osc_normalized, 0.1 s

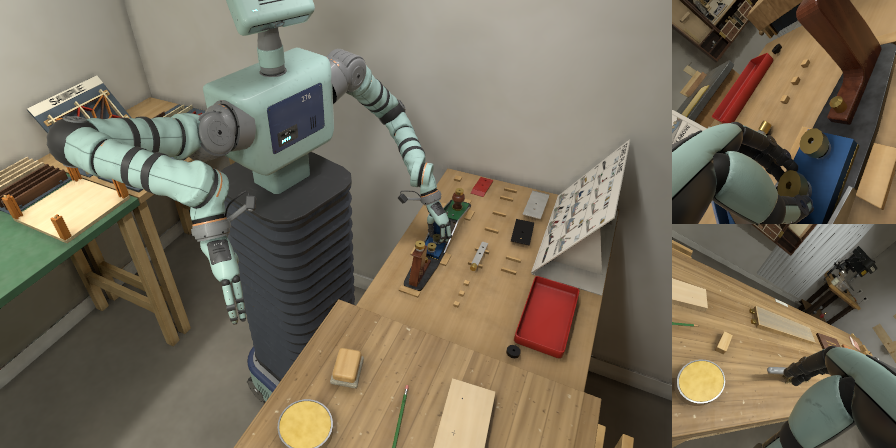R 397 -466 420, 0 0 -100, 87 -50 0, 81, tips 13 -10 103, 18 89 104, 3 90 105. L 346 277 41, 0 -1 -100, -99 17 0, 23, tips 15 -21 104, 20 -56 105, 5 -57 105. Base. Camera 972 -768 1081, -55 54 -63, 72 69 -5

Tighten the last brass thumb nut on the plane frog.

[-0.002, 0.001, 0.001, 0.000, 0.000, 0.000, -1.00, 0.000, 0.000, 0.000, 0.000, 0.000, 0.000, 0.000, 0.000, 0.000, 0.001, 0.004, 0.005, 0.002, -0.004, 0.313, 0.41, -0.010, -0.011, 0.000, 0.000, 0.029, -0.001, 0.006, 0.002, 0.000, 0.000, 0.000, 0.000]
